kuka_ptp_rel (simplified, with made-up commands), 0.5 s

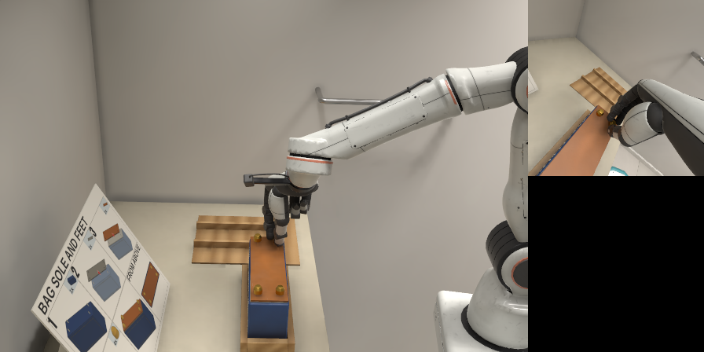R joints -4 2 118 -63 67 81, 555 -92 140, 2 0 -100, 32 -95 1, 6, tips 20 53 176, 34 78 178, 9 82 177, -14 58 91, -30 56 82. Torso joints 435. Base. Camera 431 1058 862, 12 -89 -45, -99 -16 4

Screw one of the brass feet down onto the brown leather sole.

PTP_REL {A1 2.57, A2 19.93, A3 -26.60, A4 -0.09, A5 44.82, A6 20.11}
GRIP(0.0)
SET_ring({ring_x 0.1, ring_y 0.1, ring_z -1.2})
SET_little({little_x -0.6, little_y 0.8, little_z -1.1})
